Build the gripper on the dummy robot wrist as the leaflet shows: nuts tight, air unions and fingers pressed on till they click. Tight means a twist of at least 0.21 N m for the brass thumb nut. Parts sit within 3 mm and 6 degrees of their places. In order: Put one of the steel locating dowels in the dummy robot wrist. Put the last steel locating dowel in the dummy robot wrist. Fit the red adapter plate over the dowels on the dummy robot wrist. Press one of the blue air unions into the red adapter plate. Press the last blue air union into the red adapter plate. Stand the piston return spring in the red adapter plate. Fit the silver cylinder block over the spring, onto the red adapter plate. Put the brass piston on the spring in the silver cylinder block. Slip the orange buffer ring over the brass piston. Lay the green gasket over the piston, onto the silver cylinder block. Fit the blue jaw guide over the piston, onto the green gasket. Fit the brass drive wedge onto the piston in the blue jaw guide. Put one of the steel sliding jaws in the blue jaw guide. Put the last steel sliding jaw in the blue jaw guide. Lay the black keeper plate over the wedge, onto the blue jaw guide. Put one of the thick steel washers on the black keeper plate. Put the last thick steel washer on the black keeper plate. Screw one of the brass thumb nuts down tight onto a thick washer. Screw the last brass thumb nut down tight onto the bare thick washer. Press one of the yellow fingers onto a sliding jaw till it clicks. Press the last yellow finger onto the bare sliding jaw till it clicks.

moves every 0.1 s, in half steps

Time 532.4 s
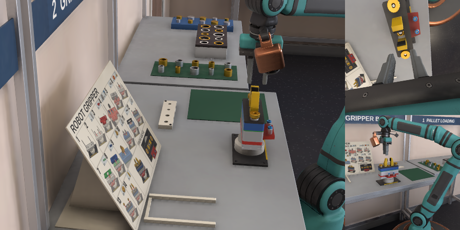C526 R560643603500600500600500492030

R503434499
R502452501
R502472501
hold
hold
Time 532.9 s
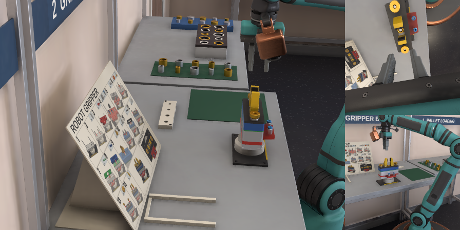C526 R560636603500600501600500492030

hold
hold
hold
hold
hold
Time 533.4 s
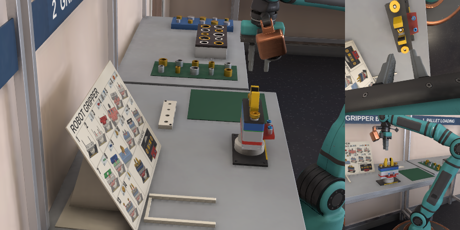C526 R560636603500600501600500492030

hold
hold
hold
hold
hold
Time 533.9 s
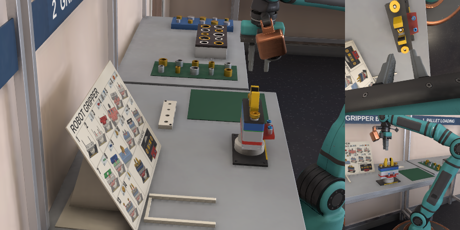C526 R560636603500600501600500492030

done
